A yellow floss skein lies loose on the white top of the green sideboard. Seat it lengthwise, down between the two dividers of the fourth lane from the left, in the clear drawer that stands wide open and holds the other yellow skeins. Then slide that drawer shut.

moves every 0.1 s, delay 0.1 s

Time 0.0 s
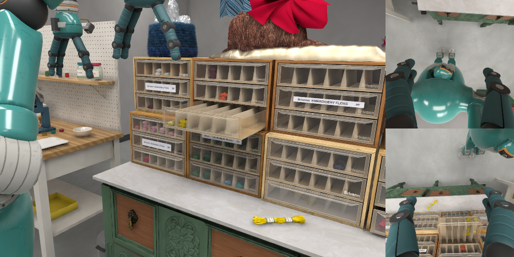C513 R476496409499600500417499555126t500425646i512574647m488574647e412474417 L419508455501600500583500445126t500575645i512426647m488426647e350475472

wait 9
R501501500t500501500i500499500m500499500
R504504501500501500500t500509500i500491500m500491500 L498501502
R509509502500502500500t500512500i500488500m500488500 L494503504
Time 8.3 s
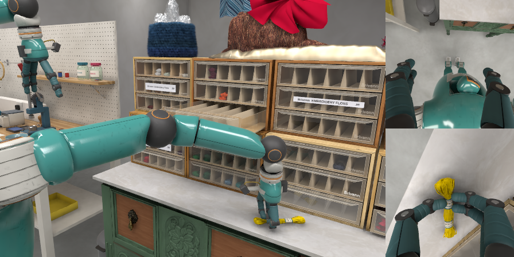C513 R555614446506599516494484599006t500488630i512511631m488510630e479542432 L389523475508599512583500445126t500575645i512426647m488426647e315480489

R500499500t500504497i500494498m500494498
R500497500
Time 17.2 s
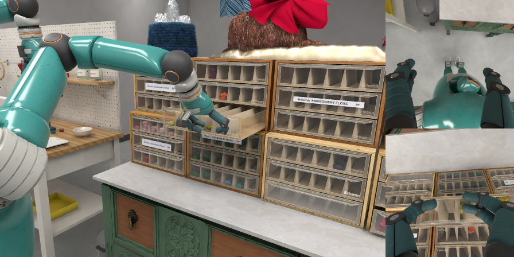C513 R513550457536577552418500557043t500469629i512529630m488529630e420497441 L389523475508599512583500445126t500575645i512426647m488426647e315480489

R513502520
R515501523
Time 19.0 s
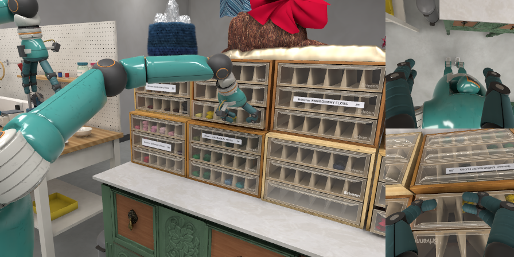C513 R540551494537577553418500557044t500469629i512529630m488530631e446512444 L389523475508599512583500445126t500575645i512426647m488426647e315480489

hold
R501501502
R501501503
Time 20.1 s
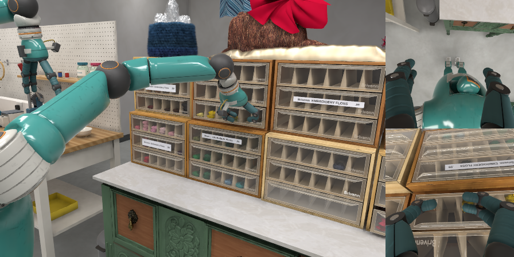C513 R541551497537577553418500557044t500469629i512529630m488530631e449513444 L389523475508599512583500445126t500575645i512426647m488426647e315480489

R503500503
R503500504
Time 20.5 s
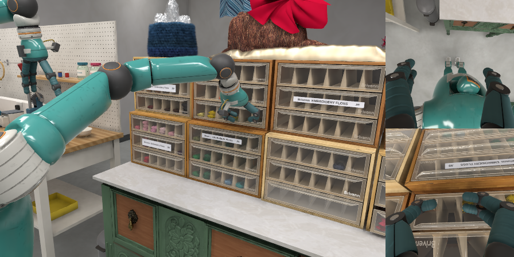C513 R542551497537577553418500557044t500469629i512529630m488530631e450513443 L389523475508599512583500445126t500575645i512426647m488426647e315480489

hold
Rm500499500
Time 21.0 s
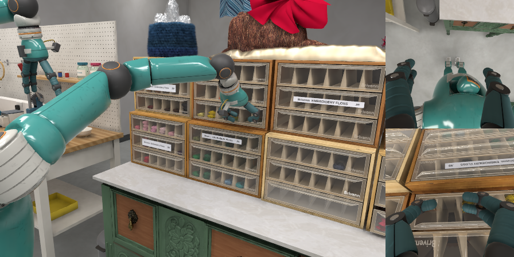C513 R542551497537577553418500557044t500469629i512529630m488530631e449513443 L389523475508599512583500445126t500575645i512426647m488426647e315480489

R494498492t500494506i500509508m500509509
R489496486t500493508
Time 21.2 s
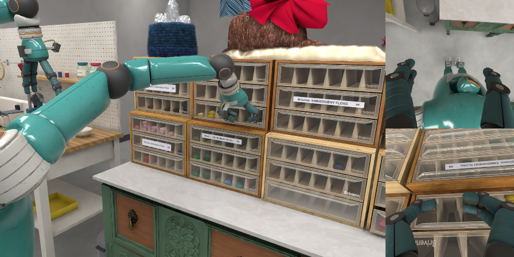C513 R541550495537577553418500557049t500467631i512532632m488533633e448512444 L390523475508599512583500445126t500575645i512426647m488426647e315480489

R485495479t500494506m500505506
R482494474m500501501
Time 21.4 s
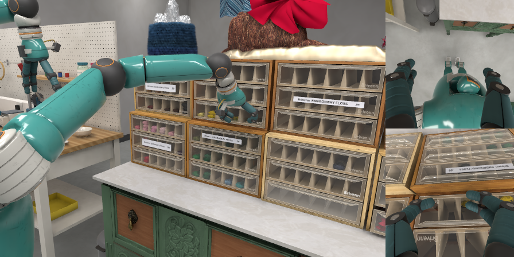C513 R538549492537577553418500557058t500463636i512538637m488538638e446511444 L390523475508599512583500445126t500575645i512426647m488426647e315480489

R480493471t500498502i500500501
R481493472t500499501
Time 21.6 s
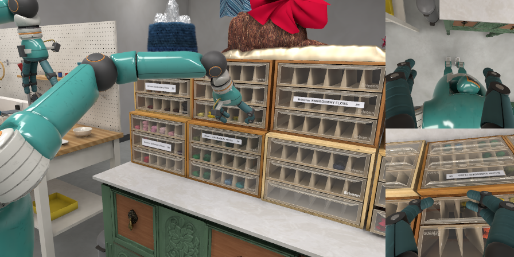C513 R534548486537576553418500557060t500461637i512538638m488538639e440508444 L389523475508599512583500445126t500575645i512426647m488426647e315480489

R484494476t500500499
R488496483t500500499
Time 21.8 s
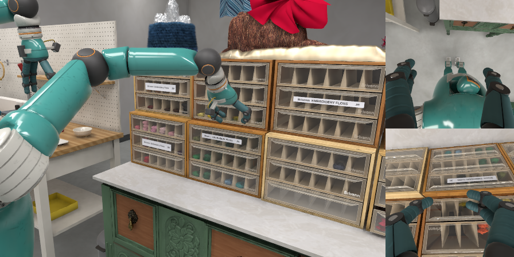C513 R530546480537576553418500557061t500460639i512538639m488538639e435505444 L389523475508599512583500445126t500575645i512426647m488426647e315480489

R493498490
R497499496
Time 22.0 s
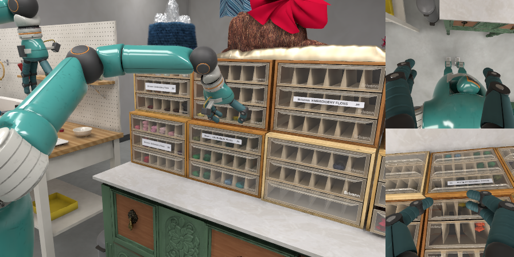C513 R528546477537576553418500557061t500461637i512538639m488538639e431504444 L389523475508599512583500445126t500575645i512426647m488426647e315480489

R499500499
hold
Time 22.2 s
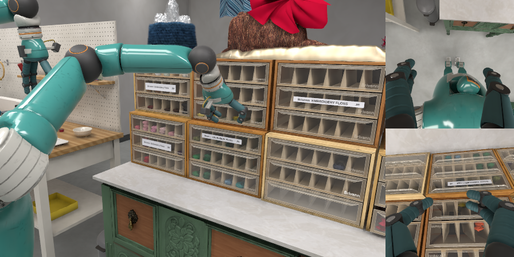C513 R527546477537577553418500557061t500461638i512538639m488538639e431503444 L389523475508599512583500445126t500575645i512426647m488426647e315480489

hold
hold
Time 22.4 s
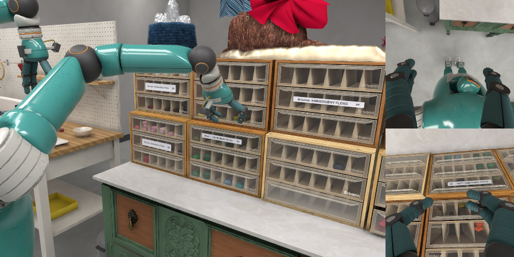C513 R527546477537577553418500557061t500461638i512538639m488538639e431503444 L389523475508599512583500445126t500575645i512426647m488426647e315480489

hold
hold
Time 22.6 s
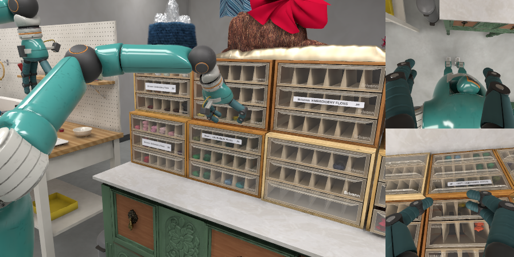C513 R527546477537577553418500557061t500461638i512538639m488538639e431503444 L389523475508599512583500445126t500575645i512426647m488426647e315480489

hold
hold
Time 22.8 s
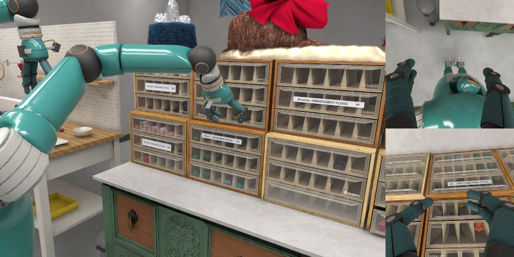C513 R527546477537577553418500557061t500461638i512538639m488538639e431503444 L389523475508599512583500445126t500575645i512426647m488426647e315480489

done
